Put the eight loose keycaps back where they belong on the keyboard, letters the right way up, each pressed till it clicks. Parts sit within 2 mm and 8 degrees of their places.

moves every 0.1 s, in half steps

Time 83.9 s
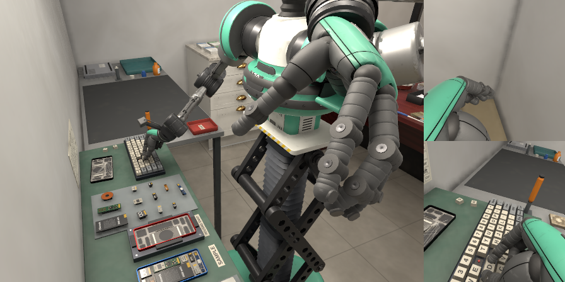C529 R439644480455589493466491594003t515533624i516558626m507544567r490541560l479540554e499595539 L518531299435568466457505590096t515512623i521394624m504394625r487393622l472396602e621512351

Rt500505499i500496499m500500501
Rt500501500i500499500m500500501
Rt500499500i500501500m500500499
Rt500498500m500500499
Rt500497500i500501500
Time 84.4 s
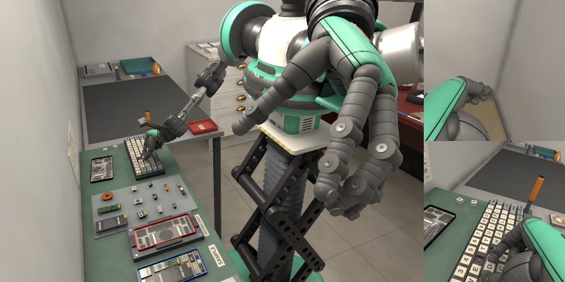C529 R439644480455589492466491594005t516532624i516559626m507544567r490541560l479540554e499595538 L518531299435568466457505590096t515512623i521394624m504394625r487393622l472396602e621512351

Rt500497500i500502500
Rt500493500i500507499m500500501r500500501l500500501
Rt499492500i499508499m500500502r500499503l500500502
Rt499492500r500499504l500500503
R500502500t499493500m500500502r500499503l500500502
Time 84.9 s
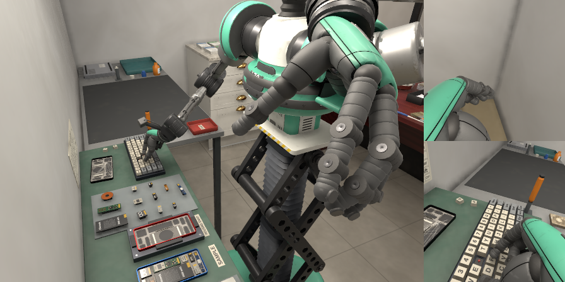C529 R439644480455589492466491594016t516524624i515567625m507544569r490540563l479540557e499595538 L518531299435568466457505590096t515512623i521394624m504394625r487393622l472396602e621512351

Rm500500502r500500502l500500502
Rm500500502r500500502
Rm500500502
Rt498497501i500499500m499500502l500499501
Rm499500502
Rt498498501m500500502
R499500498498500501500t498492501i500504500m500500502
R503494492489500496500t498491501
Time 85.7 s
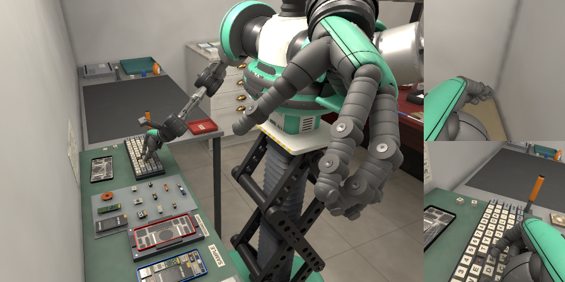C529 R439644480455589491466492594022t515520625i515570625m506544574r490540566l478539559e499595539 L518531299435568466457505590096t515512623i521394624m504394625r487393622l472396602e621512351

R506490484478500490500i500504500m500500501
R508490479475500489500t500501500
R509494476476500491500t501505499
R506502484484500494500t501506499
R502508495
